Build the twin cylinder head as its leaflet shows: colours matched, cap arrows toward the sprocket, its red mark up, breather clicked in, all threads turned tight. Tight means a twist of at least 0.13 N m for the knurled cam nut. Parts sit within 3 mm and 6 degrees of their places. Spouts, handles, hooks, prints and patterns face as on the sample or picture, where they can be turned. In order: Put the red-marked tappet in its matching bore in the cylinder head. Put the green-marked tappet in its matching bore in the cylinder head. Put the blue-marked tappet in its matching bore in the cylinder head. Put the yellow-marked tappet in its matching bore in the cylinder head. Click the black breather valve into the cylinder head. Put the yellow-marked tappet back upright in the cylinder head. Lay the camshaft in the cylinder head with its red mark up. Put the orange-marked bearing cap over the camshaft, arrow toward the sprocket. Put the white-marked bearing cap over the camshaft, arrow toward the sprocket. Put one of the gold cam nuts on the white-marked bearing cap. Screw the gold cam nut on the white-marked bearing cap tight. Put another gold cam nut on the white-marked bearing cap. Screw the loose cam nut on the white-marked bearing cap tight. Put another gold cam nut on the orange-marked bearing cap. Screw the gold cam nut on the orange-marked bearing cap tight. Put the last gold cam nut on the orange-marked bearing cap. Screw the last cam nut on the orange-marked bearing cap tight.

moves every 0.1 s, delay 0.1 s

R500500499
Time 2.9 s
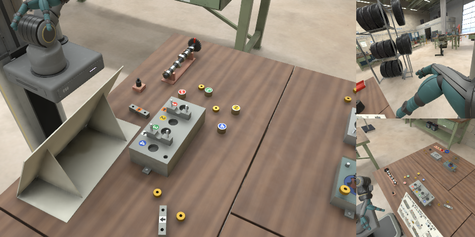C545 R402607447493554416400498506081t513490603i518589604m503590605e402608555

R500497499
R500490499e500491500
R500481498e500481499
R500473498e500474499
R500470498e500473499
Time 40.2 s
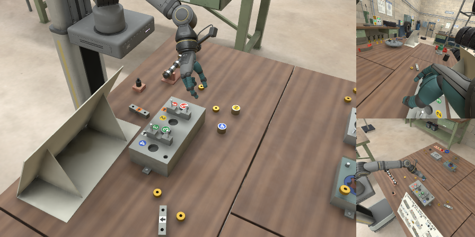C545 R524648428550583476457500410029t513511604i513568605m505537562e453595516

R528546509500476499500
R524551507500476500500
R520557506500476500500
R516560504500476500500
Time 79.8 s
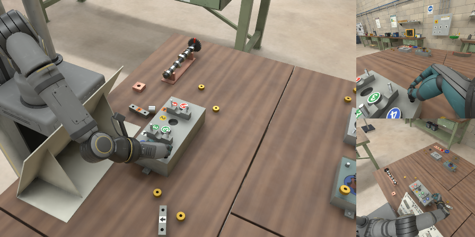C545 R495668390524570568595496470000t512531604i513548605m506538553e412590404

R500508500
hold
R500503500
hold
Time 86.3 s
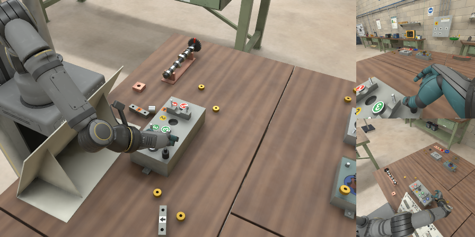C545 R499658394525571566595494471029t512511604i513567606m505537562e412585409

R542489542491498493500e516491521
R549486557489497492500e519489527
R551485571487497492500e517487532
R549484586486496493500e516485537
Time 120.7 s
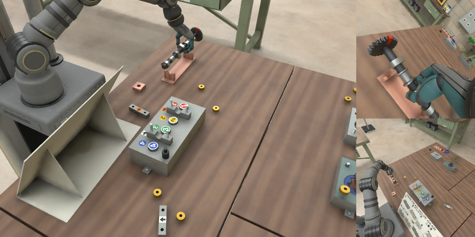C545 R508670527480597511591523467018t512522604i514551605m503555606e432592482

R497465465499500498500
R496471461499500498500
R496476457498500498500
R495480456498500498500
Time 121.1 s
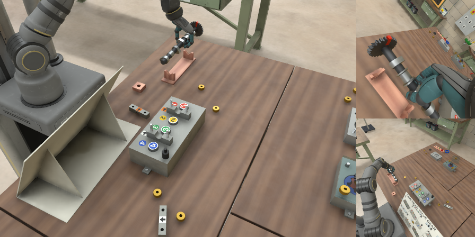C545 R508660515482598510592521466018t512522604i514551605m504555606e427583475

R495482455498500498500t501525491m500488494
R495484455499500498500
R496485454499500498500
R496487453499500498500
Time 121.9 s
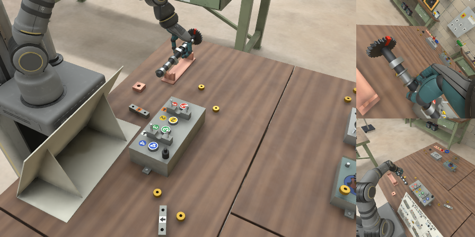C545 R505653485487599507593515466018t511522604i514551605m502555606e417572462

R495492453498500497500
R495493453498500498500
R495494453498500497500
R495495453498501498500
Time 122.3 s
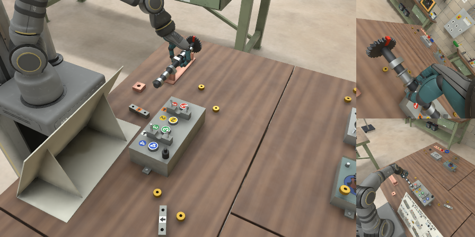C545 R504652469490599505593511466018t511522604i514551605m502555606e412569457

R496496453498501498500
R496497454498500498500
R495499453499500498500
R495500453499500497500
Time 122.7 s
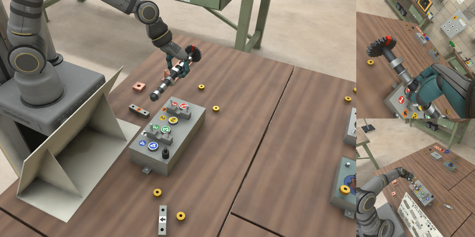C545 R503652453493600504593508465018t511522604i514551605m502555606e410568453

R495501454
R495504456498500498500
R496505460499500498500
R496508466499500498500
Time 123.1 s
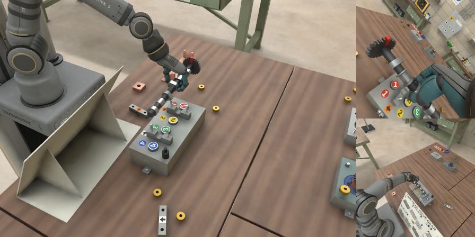C545 R501655436496600502594505465018t511522604i514551605m502555606e410568450

R497508473
R498508481499500499500
R499507488
hold
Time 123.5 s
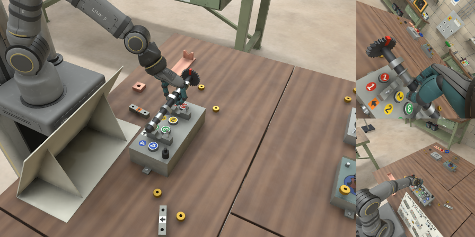C545 R501658429497600502594503465018t511522604i514551605m502555606e412569448

R499500497
hold
hold
R499495500
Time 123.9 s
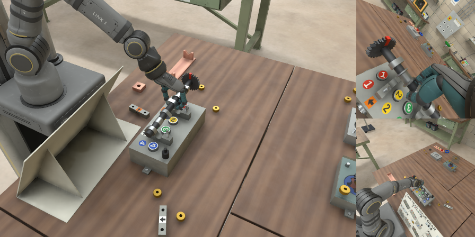C545 R501660428497600502594503465018t511522604i514551605m502555606e412569448

R499496500
R499499501500500501500
R500503502500500502500
R500505503
R501506503500500502500
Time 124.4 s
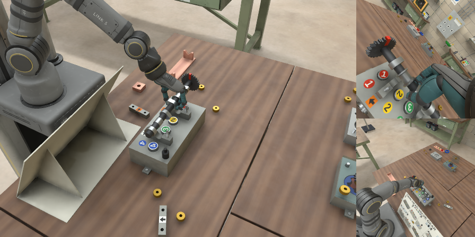C545 R501661428496600502594504465018t511522604i514551605m502555606e414570448

R500507501500500502500
R500508500t501525491
R499510499
R499510500
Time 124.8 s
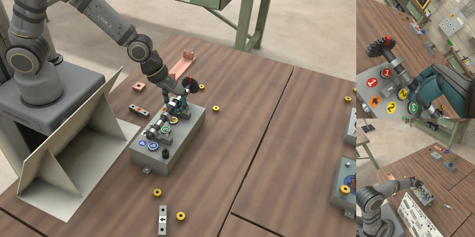C545 R501666429494600502593507465018t511522604i514551605m502555606e417571449

R499509500
R499508500
R499507499
R499507499
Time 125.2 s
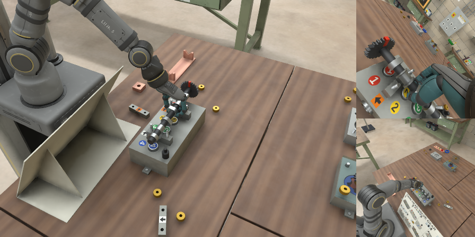C545 R501671429494600502593507465018t510522604i514551605m502555606e419572449

R499506499
R500504499
R500502499
R500501500
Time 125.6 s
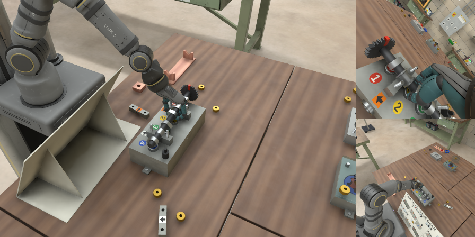C545 R501674429494600502593507465018t510522604i514551605m502555606e421573449

hold
R499497500
hold
hold
R499500499t501513497i502489496m500494497
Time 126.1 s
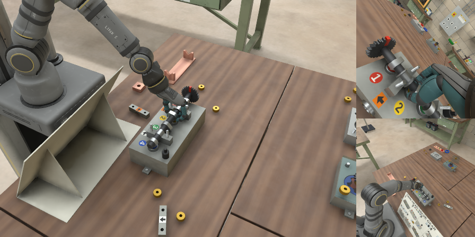C545 R501674429494600502593506465018t510522604i514551605m502555606e422573449

Rt500499500i500499500m500499500
Ri499501500m500501500
Rt500499500i499502500m500502500
Rt500499500i499502500m500502500
Rt500498500i500502500m500503500
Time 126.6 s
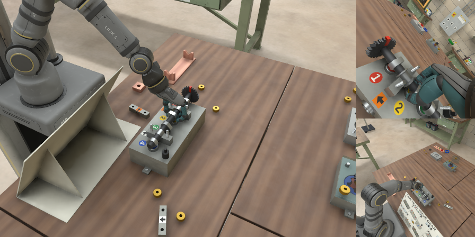C545 R501675429494600502593506465023t511520604i514553605m502557606e422573449

Rt501493500i501512500m501508500
Rt501489500i501519499m501512499
Rt501492500i503516499m501509499
Ri503506500
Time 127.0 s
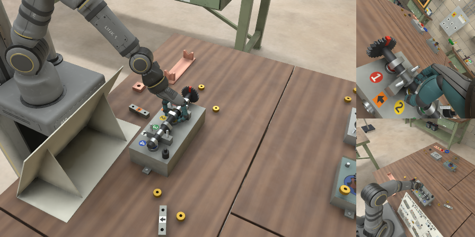C545 R501675429494600502593506465043t511512604i515567605m503566605e422573449

Rt501499500
Ri501498500
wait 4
R499501500
R499502500
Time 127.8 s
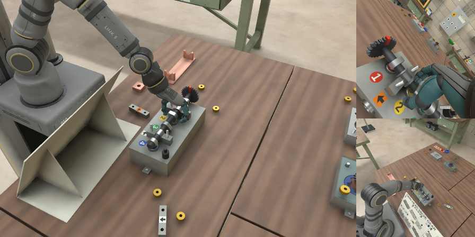C545 R501675429494600502593506465047t512510604i517569605m503569605e422573449

hold
hold
hold
R500492499
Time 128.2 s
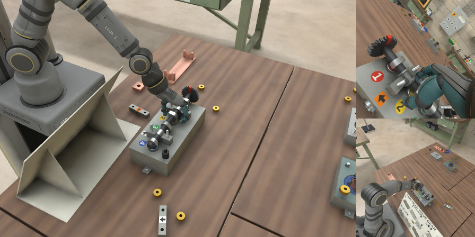C545 R501675429494600502593506465047t512510604i517569605m503569605e422574449

R500483499500501500500
R498472501500504500500
R496467503500508500500t500503500i500497500m500498500
R491467507500514500500t500505500i500495500m500495500
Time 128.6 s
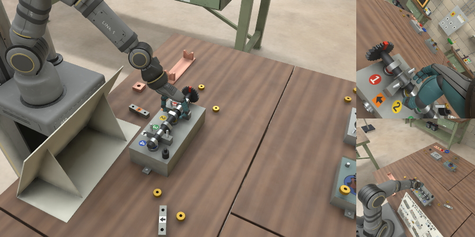C545 R500668430494600502592506461046t512510604i517569605m503569605e417571451

R486470510500519499500t500505500i500495500
R482475513500522499500t500504500i500496500m500495500
R480480514499523499500t500504500m500499500
R479485515499524500500t501513498i500492499m500497499
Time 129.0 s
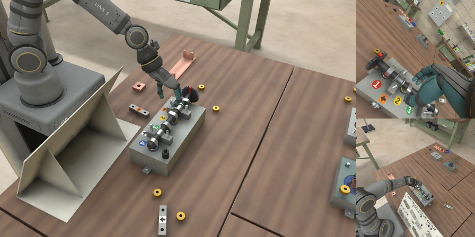C545 R495659434495600503581505441035t513515604i517563605m503563605e409568455

R479489515499524500500t500501500i500499500m500499500
R479493515500524499500t501510498i500493499m500495499
R478496516500524499500t500495501i500503501m500500501
R478499516499524499500
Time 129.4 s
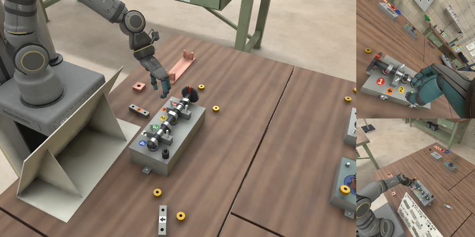C545 R487656439497600503561504421024t513523603i517558605m503560604e403567455

R478500516499523500500
R479503515499523500500
R479506515500523500500
R480509515500524500500
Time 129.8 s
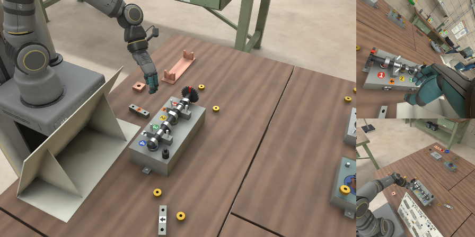C545 R479657446499600503534503406033t513517604i517562605m503562605e403567456

R480510514500524500500
R481512514499523500500
R482514513499523500500
R483516513499523500500
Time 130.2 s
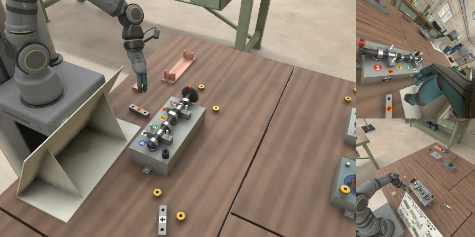C545 R473661450500600502510502401033t513517604i517562605m503562605e405568460

R484518512500523500500
R485520511500523501500
R486522510500523501500
R488524509500524501500
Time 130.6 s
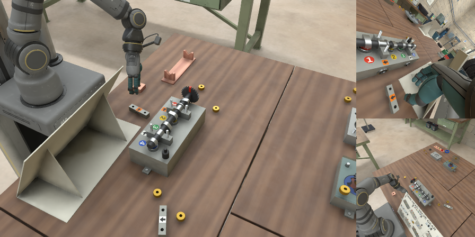C545 R468667454500600501483501402033t513517604i517562605m503562605e411570466

R489526508500524500500
R490529507499523500500
R491530506499522500500
R493528504500519500500
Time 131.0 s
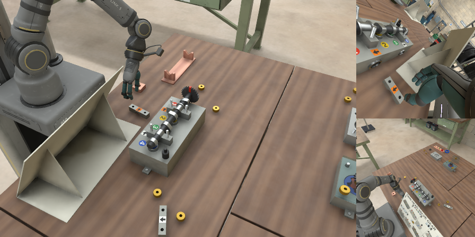C545 R464677457500600500456500410033t513517604i517562605m503562605e418575472

R496523502500516500500
R498514501
R499506500500505500500
hold
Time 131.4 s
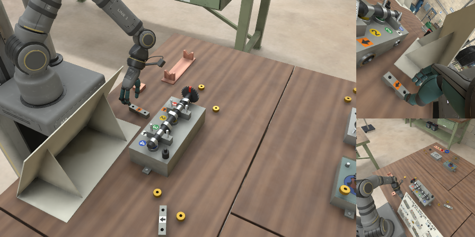C545 R463683458500600500444500417033t513517604i517562605m503562605e422579475

hold
hold
R501506499501499501500
R501513499
R501519498
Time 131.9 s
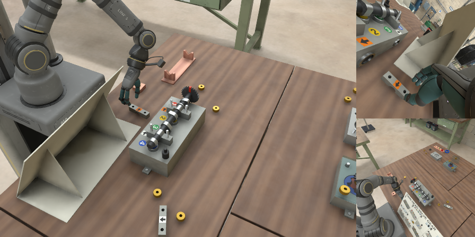C545 R463684458500600500444500417033t513517604i517562605m503562605e423580475

R501521498t500501500i500499500
R500518498t500506499i500496499m500498499
R500514498t500501500i500498500m500498500
Rt500506499i500496499m500497499
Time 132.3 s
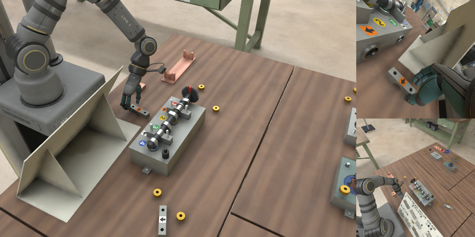C545 R463691458499600500444500417028t513520604i517560605m503561605e427584477

R500503499t500498500i500501500m500499500
hold
Rt500500501i500499501m500498501
Rt500503501i500497501m500496501
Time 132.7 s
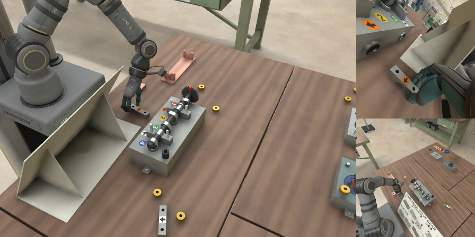C545 R463692458500600501444500417028t513519604i517560605m503560605e427584478

Ri500496500m500495500
Rt500505500i500494500m500494500
Rt500505500i500494500m500494500
Rt500505500i500494500m500495500
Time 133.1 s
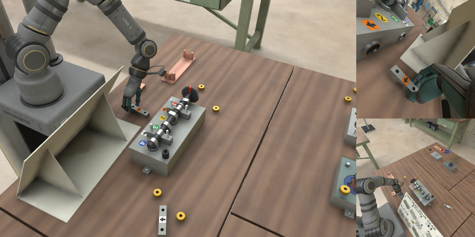C545 R463692458500600501444500417017t513524605i517554606m503553606e427584478

Rt499500500m500499500
Rt500508497i500495498m500497498
Rt501516495i500491497m500495498
Rt502521492i500488495m500494497
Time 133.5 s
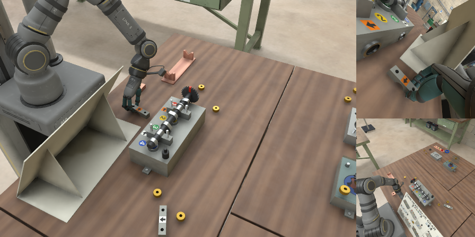C545 R463692458500600501444500417015t513524605i517552606m503552605e427584478

Rt502520493
Rm501493497
hold
hold
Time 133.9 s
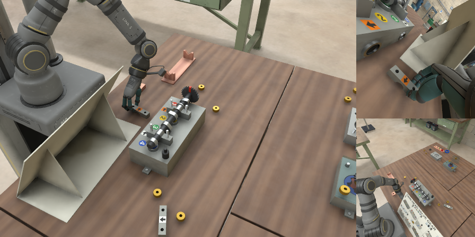C545 R463692458500600501444500417013t513526604i518551605m503552605e427584478

R500490498
R502478498500499499500
R505461496499498499500
R510448493499497498500
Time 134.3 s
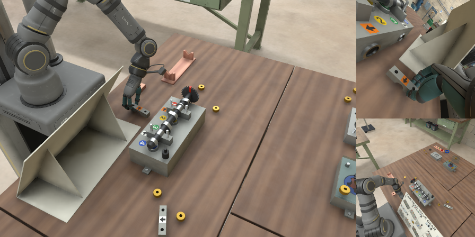C545 R464688458500600501444501417013t513526604i518551605m504552605e424581476

R515441490499496499500
R521441487499496498500
R528445483499496498500
R534451479498496498500
